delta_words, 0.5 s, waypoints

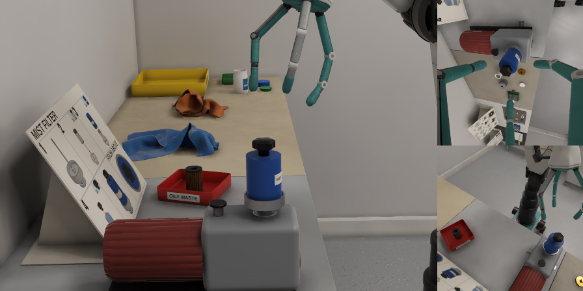R 100 240 1076, -27 91 -32, 84 6 -54, 100, tips 0 -56 199, 49 28 199, -49 28 199. Camera 577, -1 30 96, 100 3 0

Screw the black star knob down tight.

R right 1 down 1 tipleft 1 open 1t500500500i500500500m500500500
